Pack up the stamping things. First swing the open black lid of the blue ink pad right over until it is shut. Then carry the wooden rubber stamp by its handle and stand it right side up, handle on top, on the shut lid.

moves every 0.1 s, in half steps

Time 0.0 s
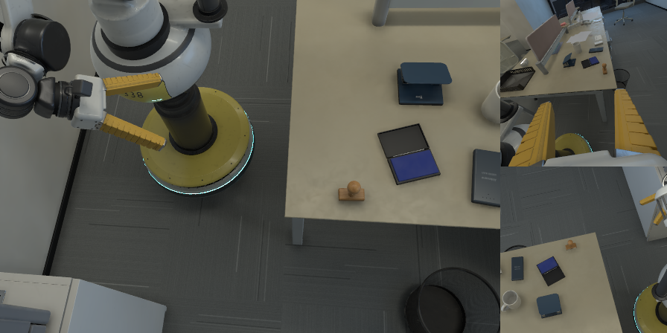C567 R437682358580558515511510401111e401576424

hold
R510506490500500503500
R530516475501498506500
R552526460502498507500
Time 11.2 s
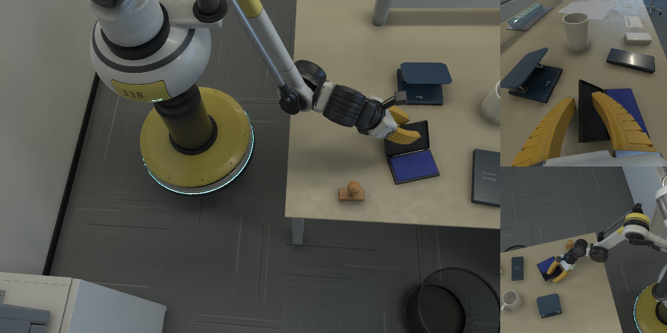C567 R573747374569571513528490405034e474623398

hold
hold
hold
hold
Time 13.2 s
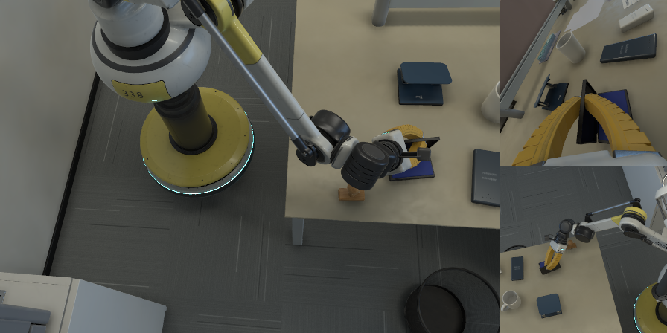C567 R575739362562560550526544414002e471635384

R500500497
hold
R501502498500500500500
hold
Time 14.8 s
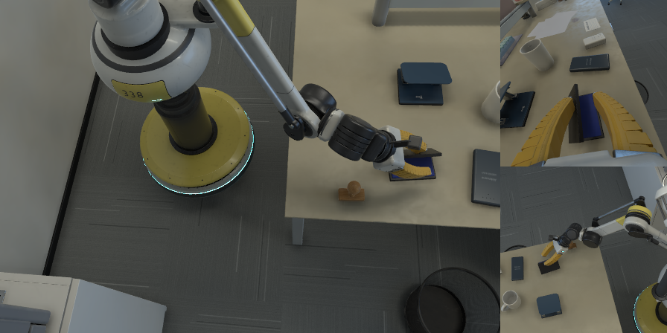C567 R575740349571570508502509400038e470624390

R500524477499500502500
R500526480
R500528480
R501530483
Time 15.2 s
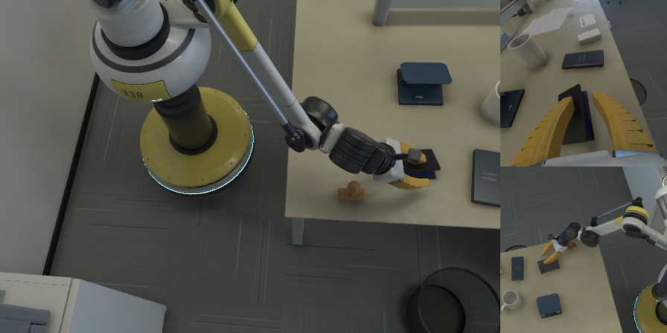C567 R576746345571570508502509400038e471630387

R500528487
R499522492
R500514497
R500512500
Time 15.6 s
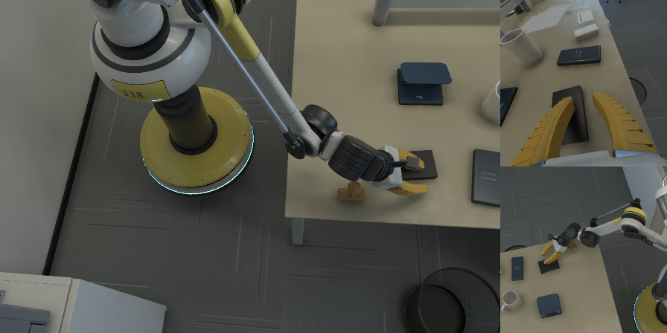C567 R576751343571570508502509400038e472634385

R500510500
R500512500
R500514500
hold
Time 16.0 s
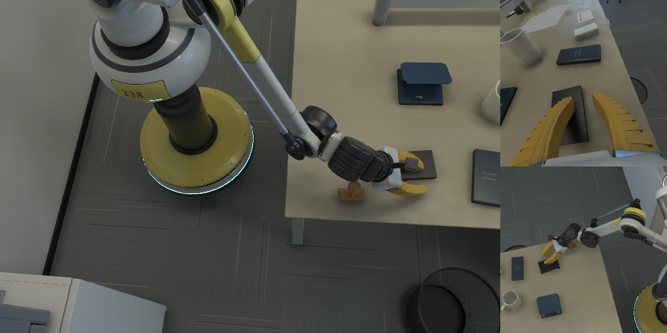C567 R575751343571570508502510400038e472635385

hold
R498494499
R491474498497500500505
R471446495496504499500
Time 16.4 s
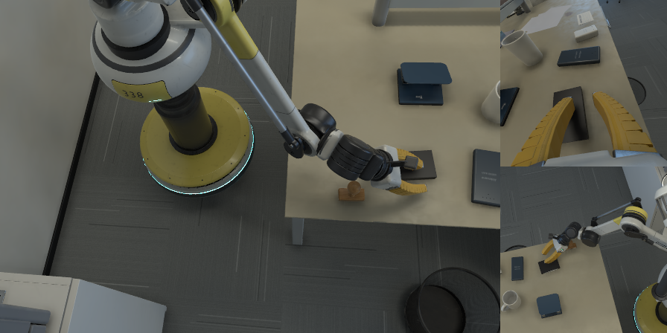C567 R574748343571570507501509400038e471633385

R449430490493508499515
R431436487493510499500
R418450484496510499516
R411464484496512499500
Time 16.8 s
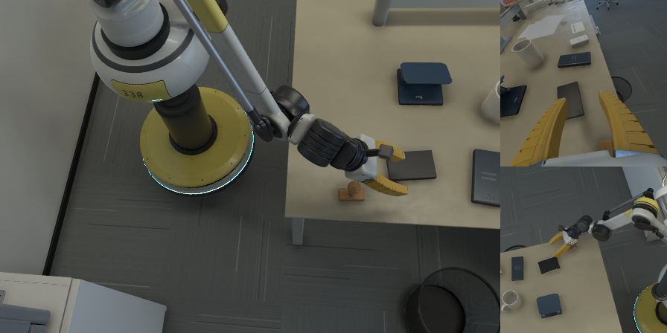C567 R558735340572570498493505400062e462617388

R408474484494512498500
R413484485494510498500
R418492484496508499500
R437500489497506500500
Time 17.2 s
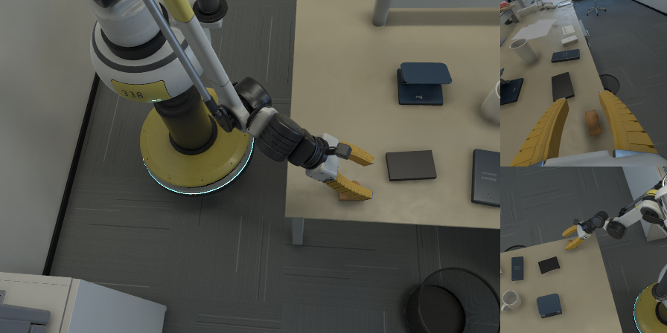C567 R539731337573568490486501401062e453609387

R458506492
R477508494
hold
R498502499
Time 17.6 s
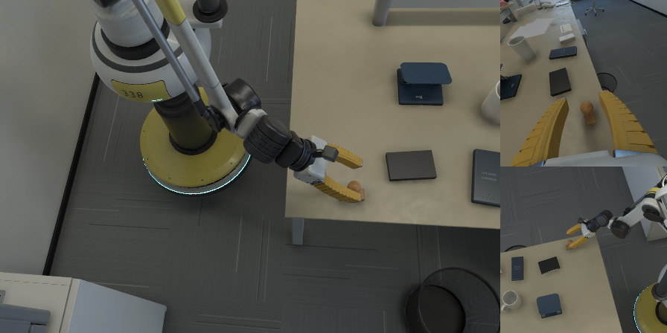C567 R535732336572568490486500401062e451608386

hold
hold
hold
R503516500499502502500
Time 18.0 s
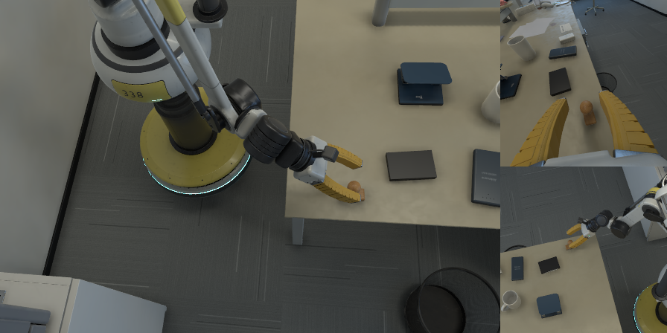C567 R535733336572568490485500401062e451608386

R507534498
R511546499
R511548499
R507536501
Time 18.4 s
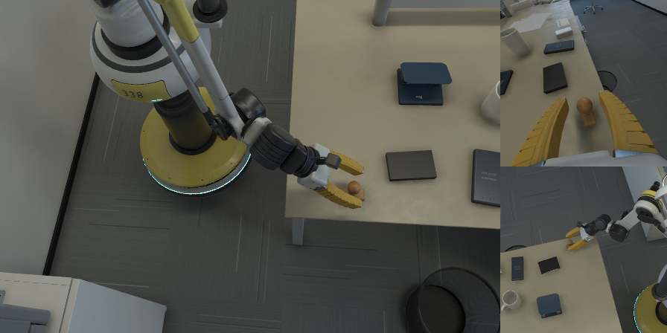C567 R537743335572569489485500401062e455615382

R504520501
R500508500
R500502500
hold
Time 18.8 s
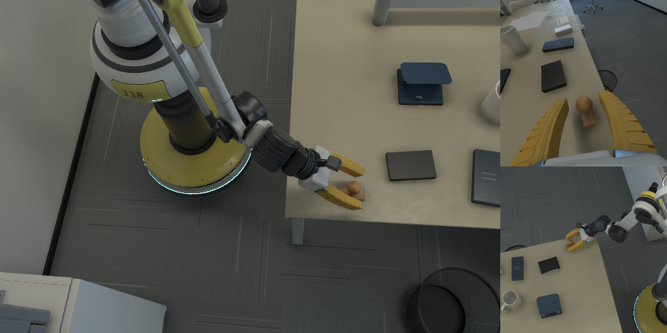C567 R537744335572569489485500401062e456618381

R500500500500500500460
R500500500500500500460
R500500500500500500460
hold
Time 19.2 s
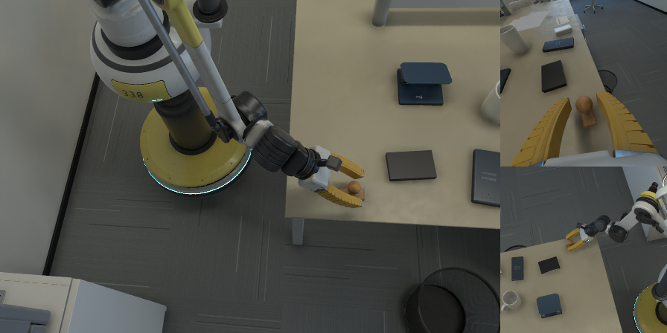C567 R537744335572569489485500401041e456618382

R500500500500500500461
hold
hold
hold
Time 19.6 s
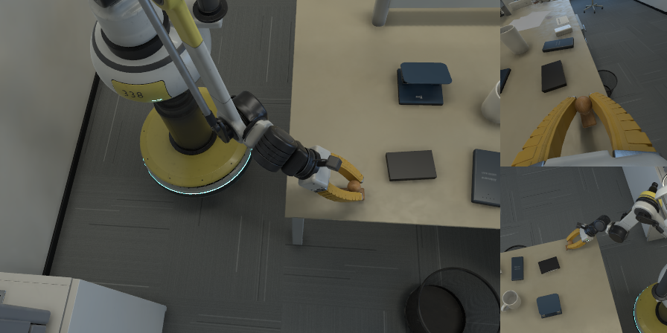C567 R537744335572569489485500401023e456618382

hold
hold
hold
hold
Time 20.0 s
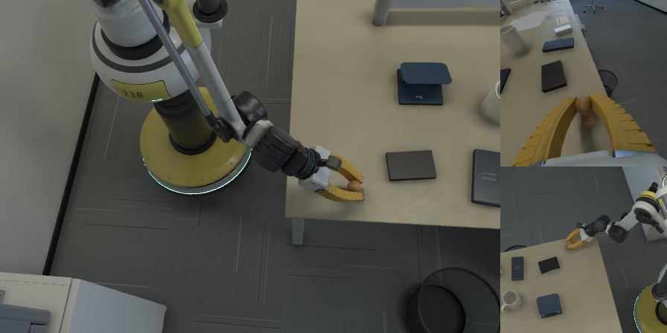C567 R537744335572569489485500401023e456618382

R506486502
R515470507
R539462518
R563462529500500500500
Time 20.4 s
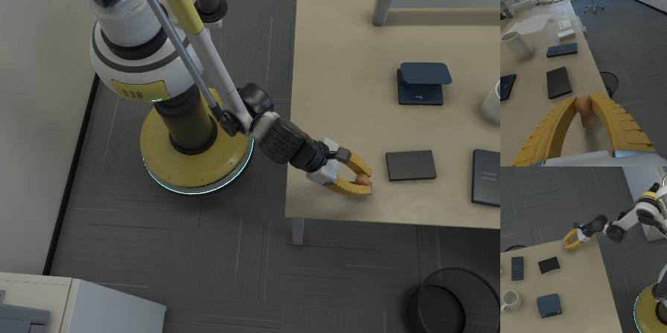C567 R543738338571569489485500401023e456614385

R580470537
R582480539
R582488539
R583494537
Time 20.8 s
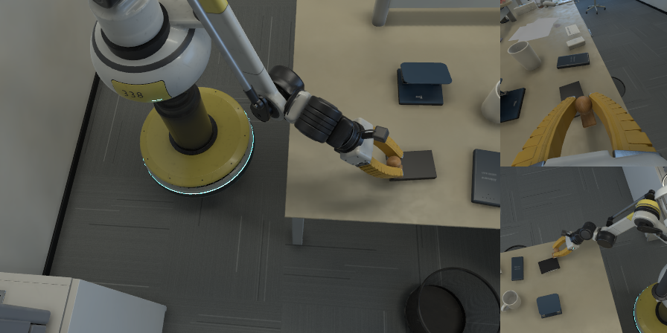C567 R562734346571569489485500401023e462612393

R577502535
R563508529
R544512522
R527514514
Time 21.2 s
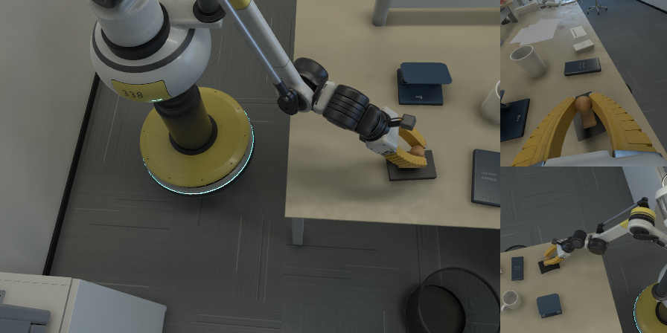C567 R573735352571569489485500401023e469617397

R513508505
hold
R499500502
hold
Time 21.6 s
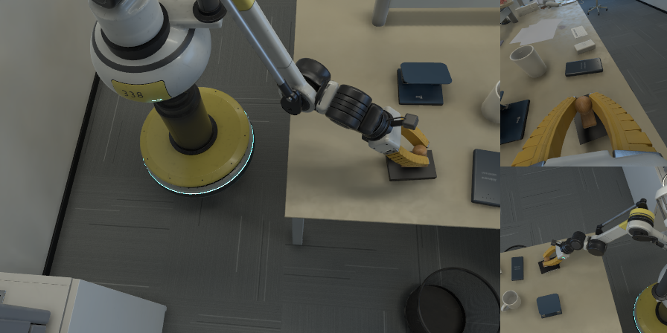C567 R575737353572569489485500401023e470618398

R500502500
R500510500
R499516502
R499516502
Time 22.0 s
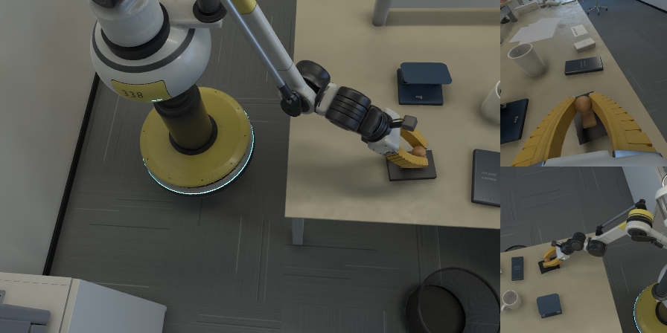C567 R575739353572569489485500401023e471619397

R499512502
R500508500
R500504500500500500539
R500502500
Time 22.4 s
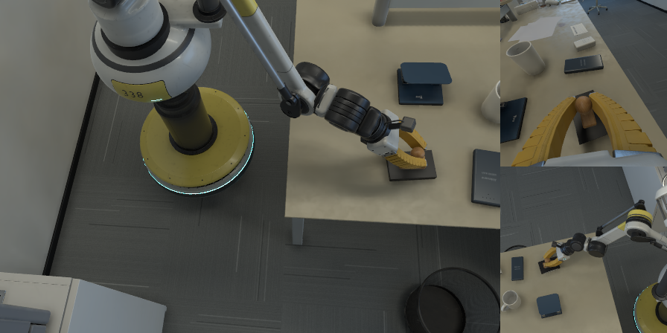C567 R575740353572569489485500401023e472621397

hold
hold
hold
hold
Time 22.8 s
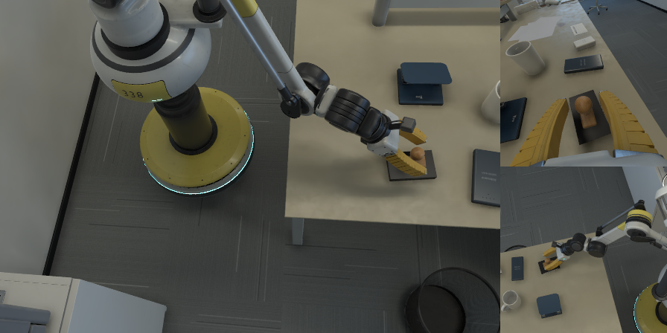C567 R575741353572569489485500401063e472621397

hold
hold
R489486501
R475470503
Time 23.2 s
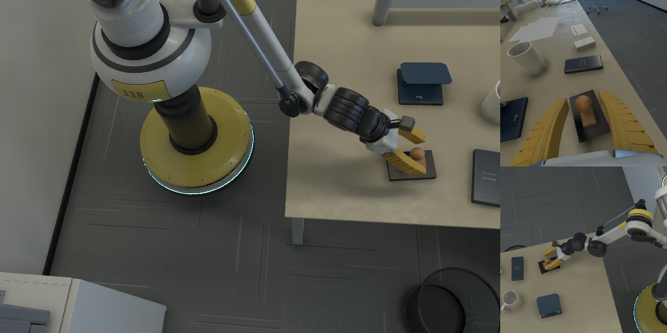C567 R573739353572569489485500401063e471620397

R461448505
R452434506
R454424507
R459420506
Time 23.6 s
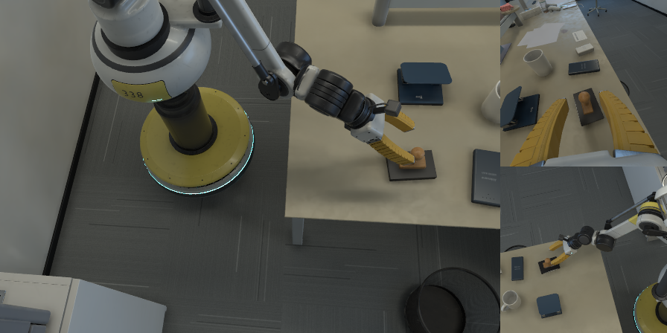C567 R563723355572569489485500401063e462606401

R471434505
R480448502
R490470500
hold
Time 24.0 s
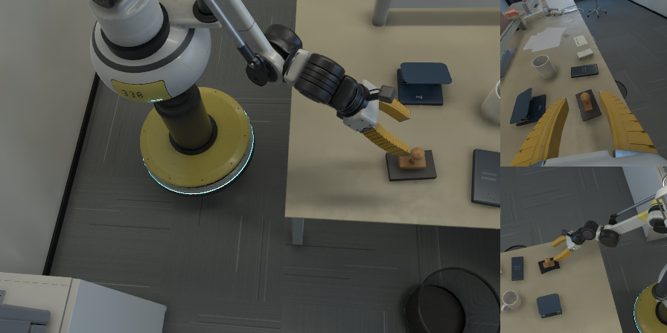C567 R560714355571569489485500401063e454598405

hold
hold
hold
hold
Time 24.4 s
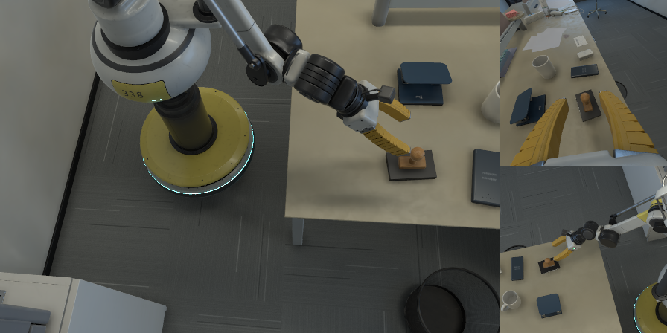C567 R560714355572569489485500401063e454598405

hold
hold
hold
hold
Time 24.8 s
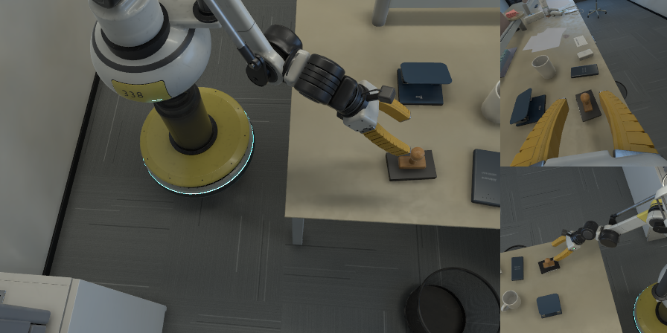C567 R560714355572569489485500401063e454598405

hold
hold
hold
hold
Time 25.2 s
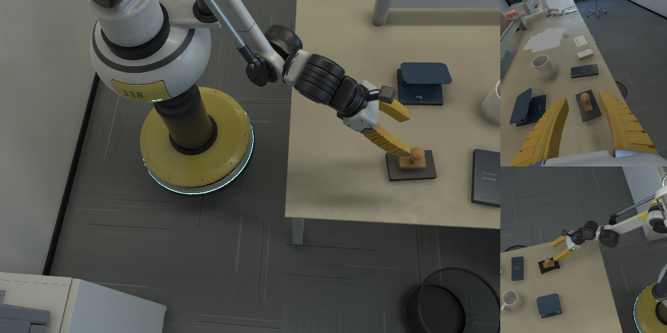C567 R560714355572569489485500401063e454598405

hold
hold
hold
hold
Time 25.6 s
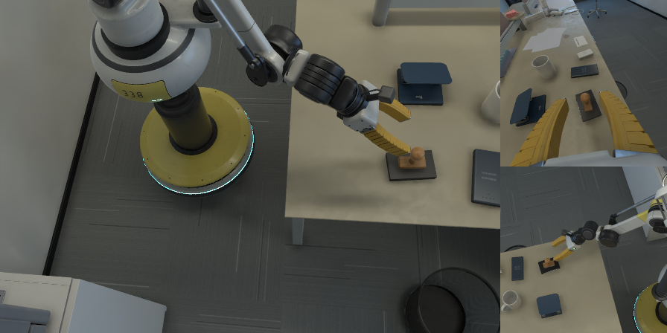C567 R560714355572569489485500401063e454598405

done
